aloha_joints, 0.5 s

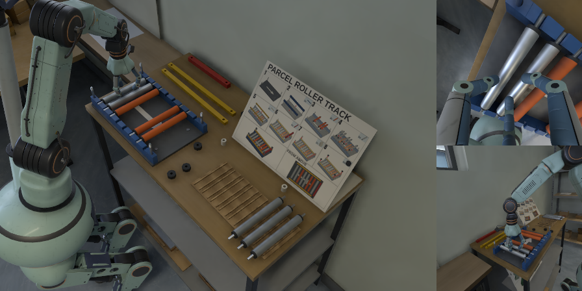R joints -48 13 111 -11 49 127, 285 318 66, -1 0 -100, 29 -96 0, 46, tips 0 -28 147, 29 16 147, -28 16 147. Torso joints 138. Base. Camera 83 -930 1108, 28 60 -75, 90 -43 0
[-0.830, 0.227, 1.930, -0.186, 0.862, 2.218, 0.32, 0.000, -0.028, 0.147, 0.029, 0.016, 0.147, -0.028, 0.016, 0.147, 0.138, 0.000, 0.000, 0.000]

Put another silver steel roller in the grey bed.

[-0.566, 0.039, 2.037, -0.124, 0.905, 1.919, 0.28, 0.000, -0.029, 0.147, 0.024, 0.014, 0.147, -0.024, 0.015, 0.146, 0.138, 0.000, 0.000, 0.000]
